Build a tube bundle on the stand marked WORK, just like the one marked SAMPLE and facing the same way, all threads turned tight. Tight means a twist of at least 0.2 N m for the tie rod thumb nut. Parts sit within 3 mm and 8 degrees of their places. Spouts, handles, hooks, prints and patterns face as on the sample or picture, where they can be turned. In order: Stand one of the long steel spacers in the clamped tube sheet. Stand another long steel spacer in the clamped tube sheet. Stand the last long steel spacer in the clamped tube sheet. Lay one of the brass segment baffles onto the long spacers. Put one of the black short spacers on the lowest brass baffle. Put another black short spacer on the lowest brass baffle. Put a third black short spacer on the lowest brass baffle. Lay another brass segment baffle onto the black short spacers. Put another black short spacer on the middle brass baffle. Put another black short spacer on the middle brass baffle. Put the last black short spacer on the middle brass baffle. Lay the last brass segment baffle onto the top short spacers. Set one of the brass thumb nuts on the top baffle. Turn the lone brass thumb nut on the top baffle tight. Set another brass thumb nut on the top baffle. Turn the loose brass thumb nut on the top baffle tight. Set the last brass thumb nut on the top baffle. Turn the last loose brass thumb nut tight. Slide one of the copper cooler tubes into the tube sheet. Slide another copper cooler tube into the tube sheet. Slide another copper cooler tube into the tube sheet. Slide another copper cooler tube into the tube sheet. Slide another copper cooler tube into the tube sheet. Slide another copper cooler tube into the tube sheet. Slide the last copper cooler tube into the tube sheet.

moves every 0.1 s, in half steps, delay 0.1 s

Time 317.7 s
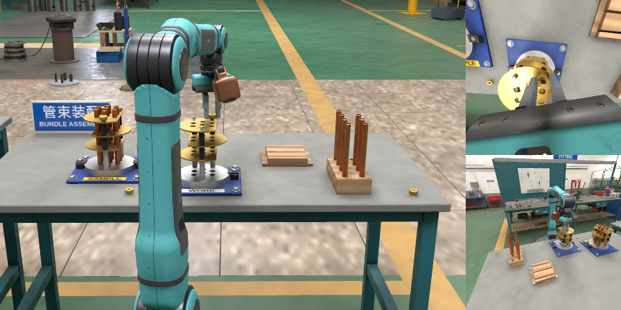C518 R481612699500600500597500524024

hold
hold
hold
hold
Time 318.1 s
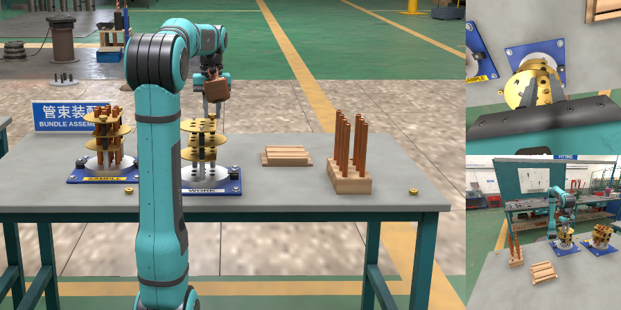C518 R481612699500600500600500507024

R498498498
hold
hold
hold
R498498498500500500500
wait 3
R498498498500500500510
R498498498500500500509
hold
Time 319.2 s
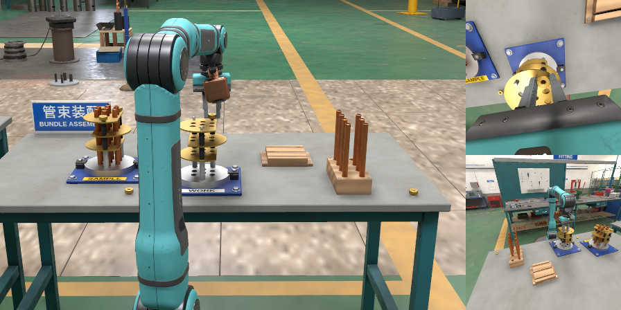C518 R481612699501600500600499507026

hold
hold
R500496498500474502500
R498498498500432502500
R498498498500394502500
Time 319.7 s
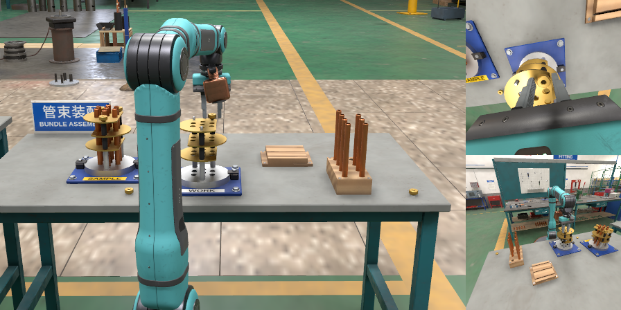C518 R481612699501600500600499508033

R498498498500368500500
R500498498502358500500
R500498498502352500500
R498498498502350500500
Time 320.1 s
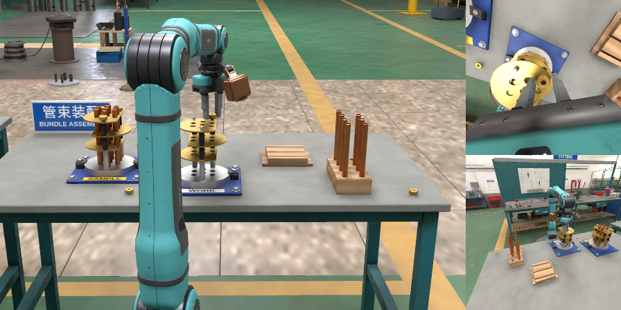C518 R481612699500600500574501567033

R498498498500348498500
R498498498500348498500
R498496498502348500500
R498496498502348500500
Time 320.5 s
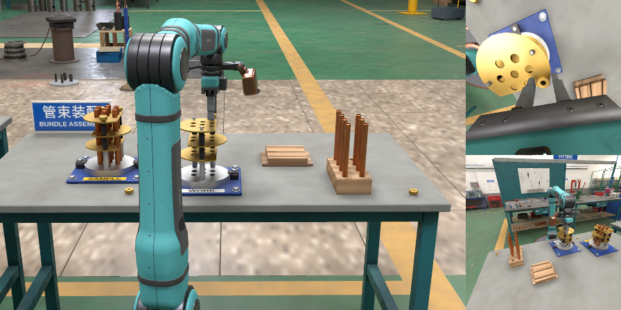C518 R481612699500600499501501600033

R500496498502348500500
R500498498502348500500
R500498498500348500500
R498498498500350500500
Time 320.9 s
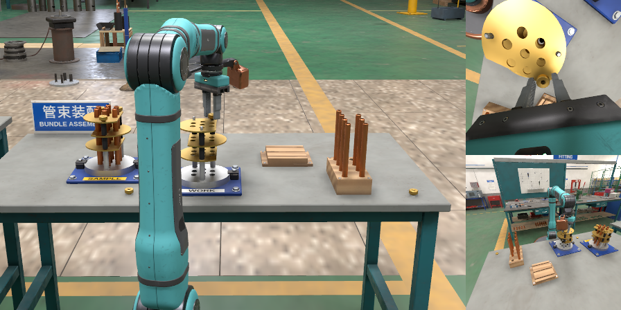C518 R481612699500600500426500568033

R498496498500350500500
R499496496500348500500
R501496496502348500500
R500498498500348500500
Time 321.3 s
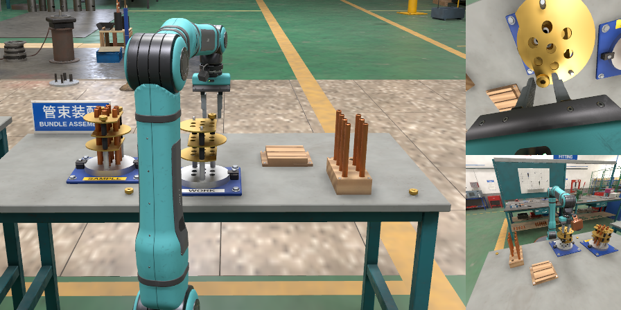C518 R481612699500600500400500491033

R500498498500348502500
R498498498500348500500
R498496498500350502500
R498496498500350500500
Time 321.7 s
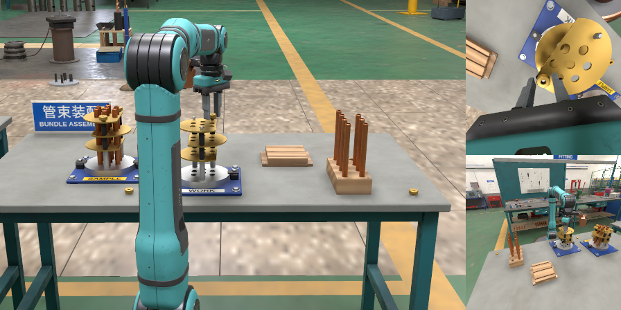C518 R481612699500600500440500420033

R498496498500350500500
R500498498500348500500
R500498498500348500500
R500498498500348500500
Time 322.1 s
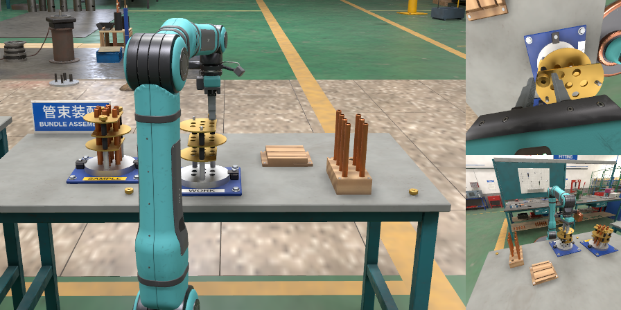C518 R481612699500600500518500402033

R498498498500348500500
R498498498500370500500
R498496498500412500500
hold
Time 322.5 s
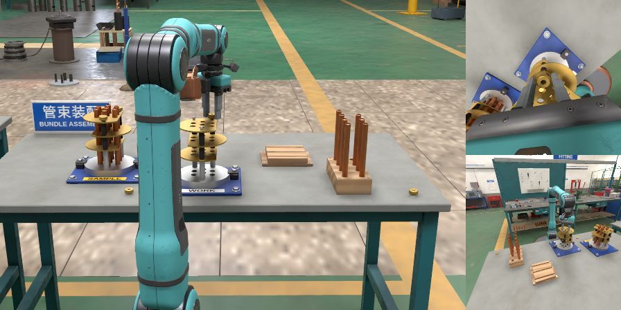C518 R481612699500600500584501446033

hold
R500498498500496498467
hold
R498498498
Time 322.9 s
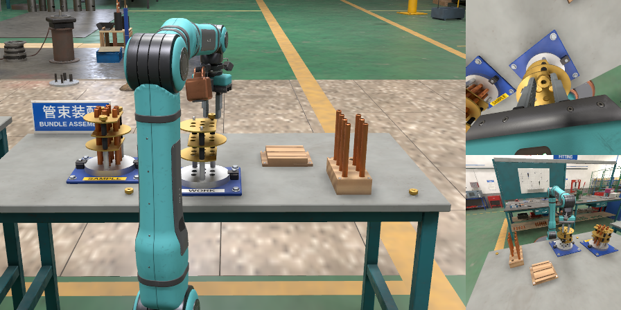C518 R481612699500600500593500463025

hold
R498498498500520500500
R498498498500564500500
R498498498500606500500
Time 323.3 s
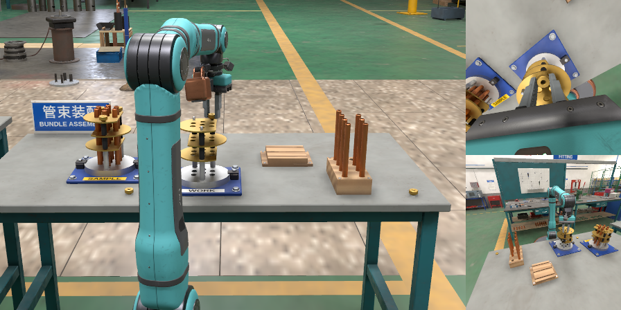C518 R481612699500600500591500458024

R498498498500634500500
R498498498500646500500
R498498498500650500500
R498498498500652500500
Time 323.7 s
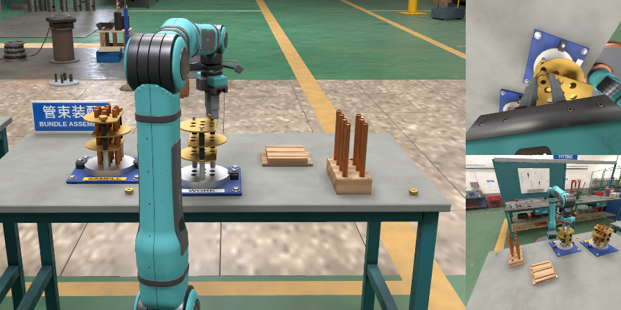C518 R481612699500600500542500409024

R498498498500652500500
R498498498502652500500
R498498498502650500500
R498498498502650500500
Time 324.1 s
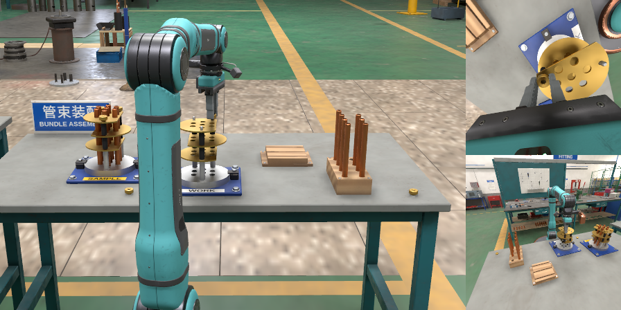C518 R481612699500600499461500408023

R498498498500652500500
R498498498500652500500
R498498498500652498500
R498498498500652498500
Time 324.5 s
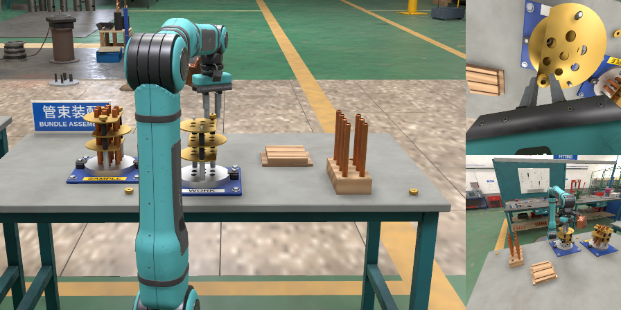C518 R481612699500600500409499458023

R498498498500652498500
R498498498500652498500
R498498498500652498500
R498498498500652500500
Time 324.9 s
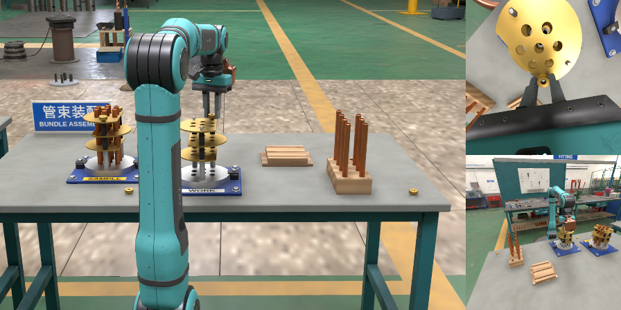C518 R481612699500600500412500548023

R498498498500650500500
R498498498500650500500
R498498498498652500500
R498498498498652500500
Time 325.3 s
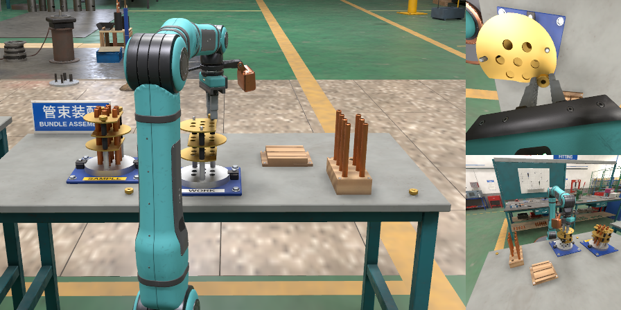C518 R481612699500600500476500597023

R498498498498652500500
R498498498498652500500
R498498498500652500500
R498498498500652500500
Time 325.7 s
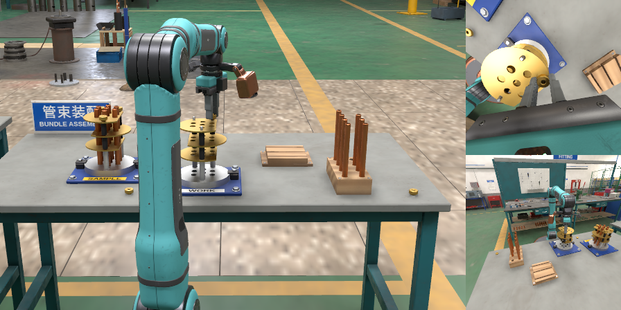C518 R481612699500600500556500583023

R498500498500652500500
R498498498500630502500
R498498498500586502500
R498498498500544502500
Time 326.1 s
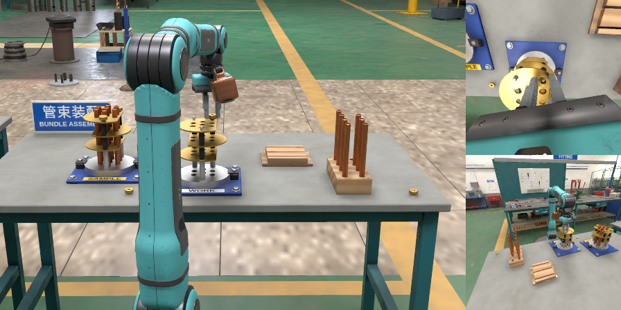C518 R481612699500600500598500520023

hold
hold
hold
hold
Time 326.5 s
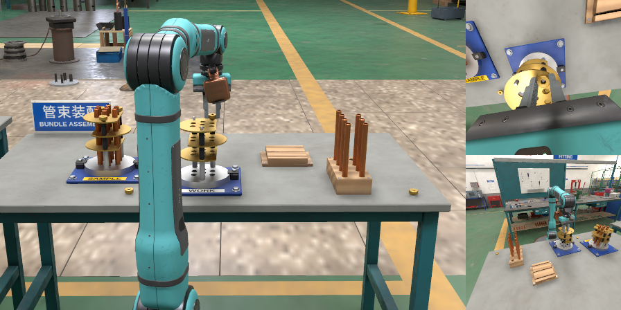C518 R481612699500600500600500508023

R498498498500500500510
hold
hold
hold
R498498498500480502500
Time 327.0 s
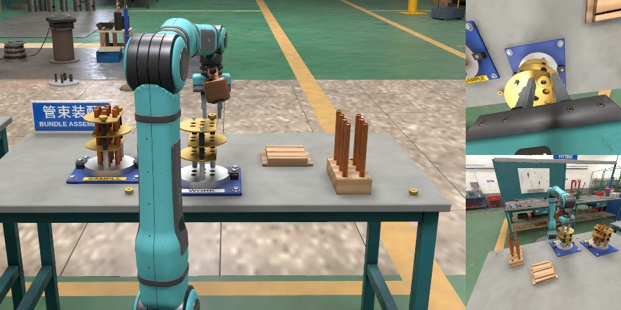C518 R481612699500600500600500508033

R498498498500436500500
R500498498500394500500
R500498498500366500500
R500498498500354500500
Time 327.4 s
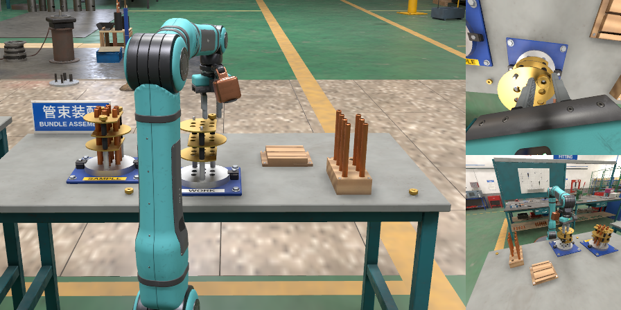C518 R481612699500600500591500542033

R498498498500350500500
R498496498500348500500
R498496498502348500500
R498496498502348500500
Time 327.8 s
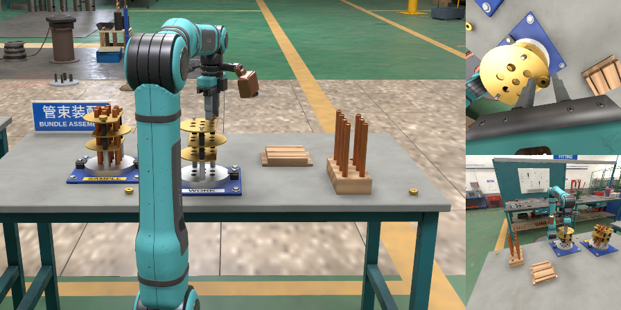C518 R481612699500600499531501595033

R499498496502350500500
R499498496502350500500
R500498498500348500500
R500498498500348500500
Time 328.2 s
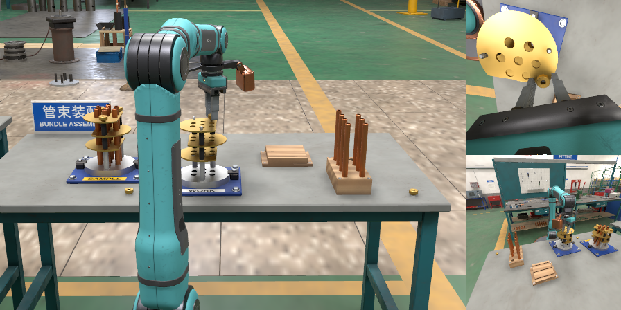C518 R481612699500600500451500587033

R500498498502348500500
R498498498502348500500
R498496498502348500500
R498496498502348500500
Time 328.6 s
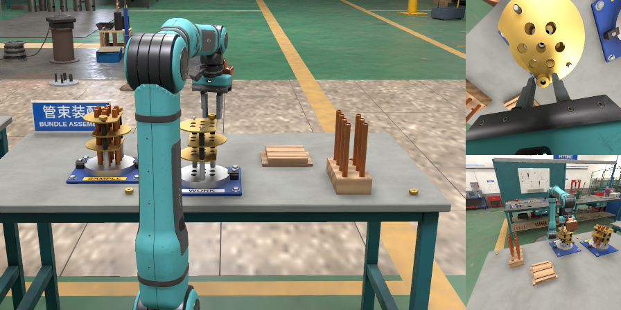C518 R481612699500600500402500522033

R498498498500350500500
R500498498500350500500
R500498498500348500500
R500498498500348500500
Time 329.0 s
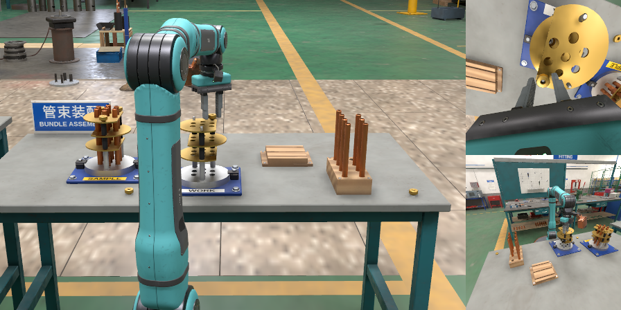C518 R481612699500600500418500443033

R498496498500348500500
R498496498500348500500
R498498498500348500500
R498498498500350500500
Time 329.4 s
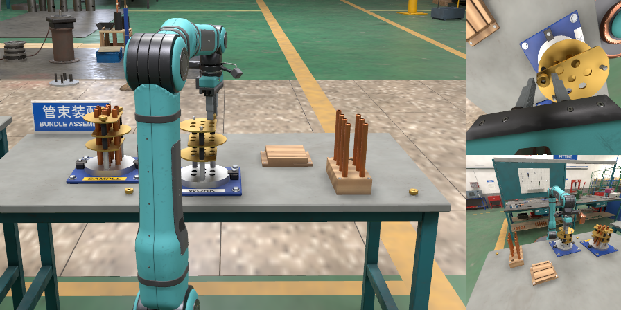C518 R481612699500600500487500401033

R500498498500350500500
R500498498498348500500
R500498498498348500500
R498498498500370500500
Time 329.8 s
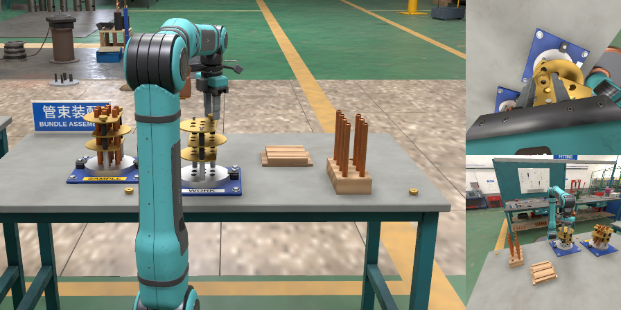C518 R481612699500600500565500424033

R498498498500414500500
R498496498500456500500
hold
R498498498500494500467
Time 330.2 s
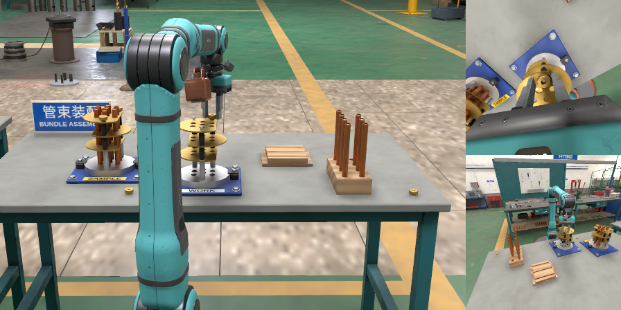C518 R481612699500600500592500462033

hold
hold
R498498498
R498498498500522500500
R498498498500566500500
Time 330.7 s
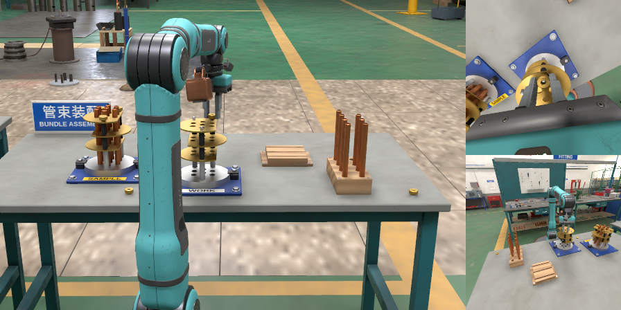C518 R481612699500600500593500463025

R498498498500608500500
R498498498500634500500
R498498498500646500500
R498498498500650500500
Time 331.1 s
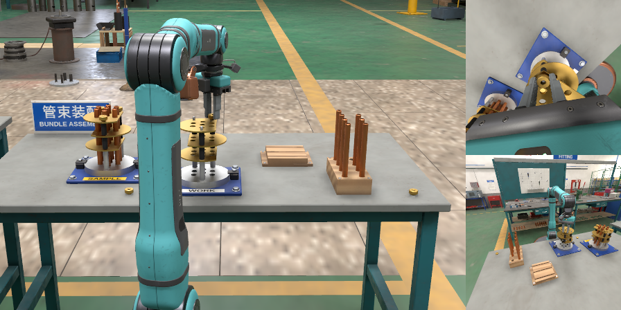C518 R481612699500600500567500426025

R498498498500650500500
R498498498500652500500
R498498498500652500500
R498498498500652500500
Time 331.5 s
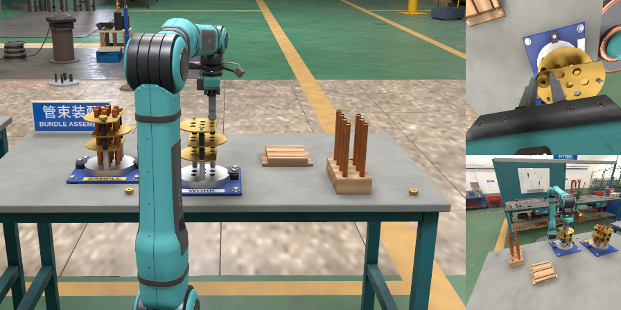C518 R481612699500600500491500400025

R498498500500652500500
R498498500500652500500
R498498500500652500500
R498498500500652500500
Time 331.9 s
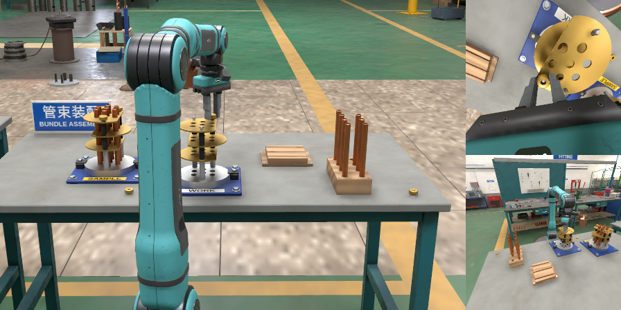C518 R481613699500600500420500440025

R498498500500652500500
R498498500500652500500
R498498500500652500500
R498498500500652500500
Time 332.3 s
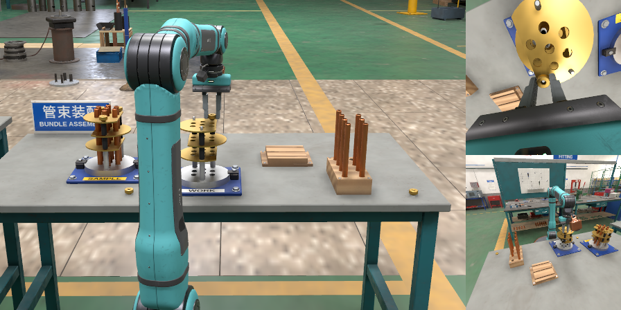C518 R481613699500600500402500519025

R498498500500652500500
R498498500500652498500
R500498500500652498500
R500498500500652500500
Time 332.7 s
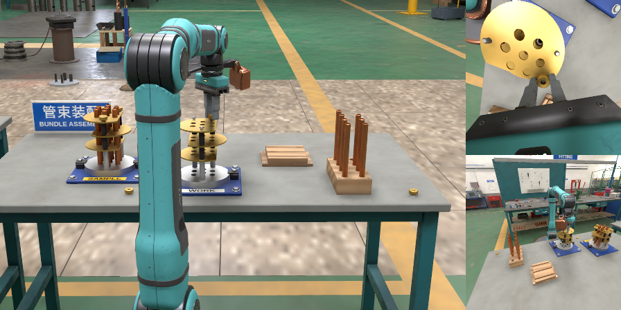C518 R481613699500600500448500585025

R500498498500652500500
R500498498500652500500
R500498498500652500500
R500498498500652500500
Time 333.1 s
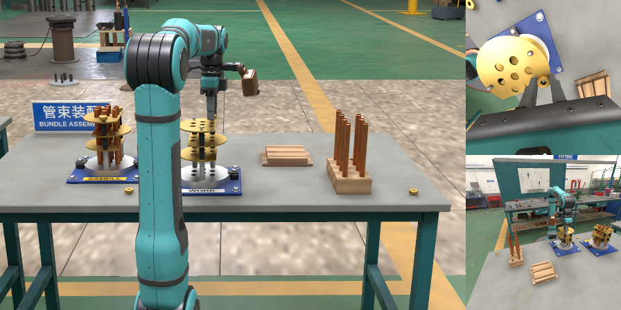C518 R481613699500600500528500596025

R498498498498652500500
R498498498498652500500
R498498498498630500500
R498498498500586500500
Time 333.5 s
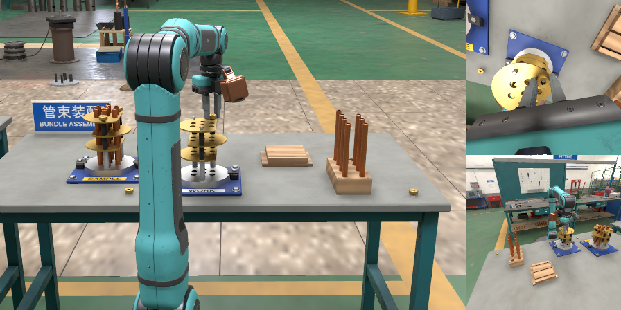C518 R481613699500600500590500544025

R498498498500544500500
hold
hold
hold
